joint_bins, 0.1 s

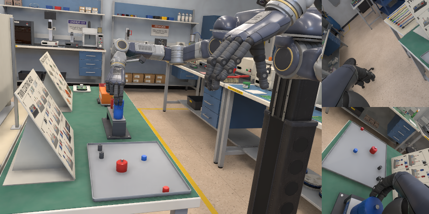R joints 68 77 -84 77 110 -80 -71, 478 -317 1009, -1 -1 -100, 24 97 -1, 35, tips 14 21 124, 24 71 125, 6 71 125, -10 43 56, -22 42 51. L joints 94 88 -46 112 94 -96 18, 361 380 1226, 0 0 -100, -100 0 0, 96, tips 15 12 123, 21 -106 124, 4 -106 125, -13 -107 122, -28 -104 102. Torso joints 645. Base. Camera 664 867 1314, -29 -92 -26, -96 28 8

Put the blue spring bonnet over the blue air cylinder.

139 130 121 147 113 152 172 53 128 128 128 128 128 128 128 128 128 128 128 128 128 128 128 128 128 128 128 128 128 128 255 128 128 128 128 128 128 128 128 128 128 128 128 128 128 128 128 128 128 128
